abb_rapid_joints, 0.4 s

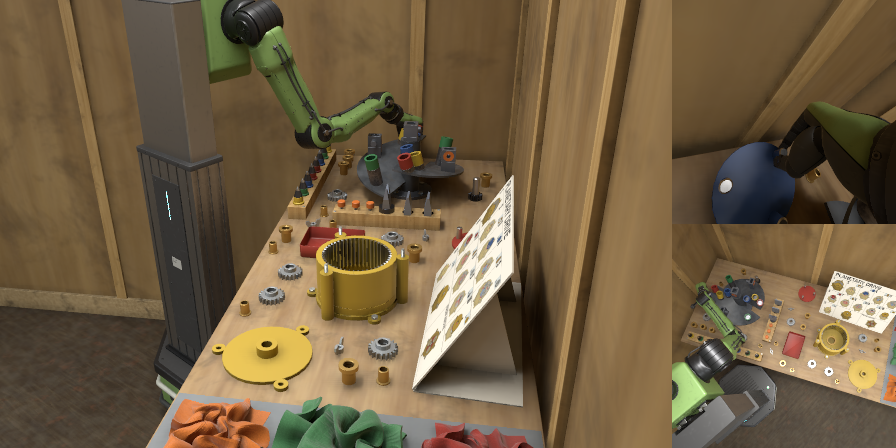R joints 15 13 87 -54 16, 610 -279 70, 20 -6 -98, 95 -23 21, 1, tips 16 34 123, 16 57 125, 7 44 63, -11 43 56. Torso joints 759. Base. Camera -1072 -1515 782, 65 62 -44, 68 -73 -2
MoveAbsJ [14.8,13.0,86.6,-53.7,15.8], vmax, fine, tool0;
g_MoveTo 1.2;
Set_thumb [16.0,34.3,123.4];
Set_index [16.3,56.5,124.6];
Set_middle [6.9,44.5,63.0];
Set_ring [-10.5,43.0,55.9];
Set_torso [759.5];
Set_base [0.0,0.0,0.0];

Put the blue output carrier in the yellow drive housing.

MoveAbsJ [10.0,13.5,91.7,-47.3,16.2], vmax, fine, tool0;
g_MoveTo 0.0;
Set_thumb [21.2,73.1,102.0];
Set_index [24.4,19.9,100.7];
Set_ring [-10.5,42.6,56.2];
